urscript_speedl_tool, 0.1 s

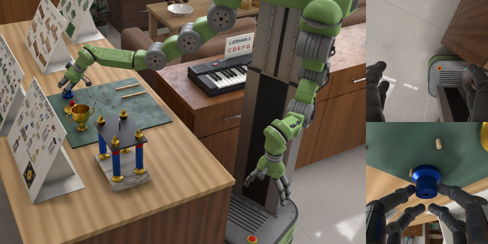R -509 1141 1864, -54 81 22, -37 0 -93, 33, tips 18 -25 146, 18 24 146, -18 9 147, -18 -11 146. L 345 1131 1196, 0 100 0, -78 0 63, 126, tips 18 74 147, 18 -74 147, -18 -74 147, -18 74 147. Base. Camera 1956, 2 58 82, 100 -4 0

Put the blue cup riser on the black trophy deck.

speedl(in_tool([0.000, 0.000, 0.000, 0.00, 0.00, 0.00]), a=5) # right
rq_move(189) # right
set_thumb([0.000, 0.000, 0.000]) # right
set_index([0.000, 0.000, 0.000]) # right
set_middle([0.000, -0.018, 0.001]) # right
set_ring([0.000, 0.017, 0.000]) # right
speedl(in_tool([0.000, 0.000, 0.000, 0.00, 0.00, 0.00]), a=5) # left
rq_move(0) # left
set_thumb([0.000, 0.000, 0.000]) # left
set_index([0.000, 0.000, 0.000]) # left
set_middle([0.000, 0.000, 0.000]) # left
set_ring([0.000, 0.000, 0.000]) # left
set_base([0.000, 0.000, 0.00])
